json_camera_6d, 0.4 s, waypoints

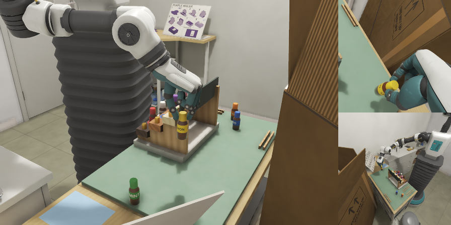R 33 5 672, 0 90 43, 100 2 -5, 6, tips 15 31 124, 16 60 125, 7 44 64, -10 41 57, -21 40 52. Base. Camera 513, 0 -90 -43
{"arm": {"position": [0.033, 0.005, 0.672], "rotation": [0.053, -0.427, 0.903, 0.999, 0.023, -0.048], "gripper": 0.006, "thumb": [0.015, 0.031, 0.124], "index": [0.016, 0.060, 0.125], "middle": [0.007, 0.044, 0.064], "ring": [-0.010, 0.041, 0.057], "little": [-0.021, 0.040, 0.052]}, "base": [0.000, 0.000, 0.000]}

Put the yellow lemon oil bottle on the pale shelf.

{"arm": {"position": [0.062, -0.082, 0.728], "rotation": [-0.265, -0.417, 0.870, 0.964, -0.115, 0.238], "gripper": 0.000, "thumb": [0.016, 0.042, 0.121], "index": [0.018, 0.050, 0.122], "middle": [0.007, 0.044, 0.064], "ring": [-0.010, 0.041, 0.056], "little": [-0.021, 0.042, 0.051]}, "base": [0.000, 0.000, 0.000]}
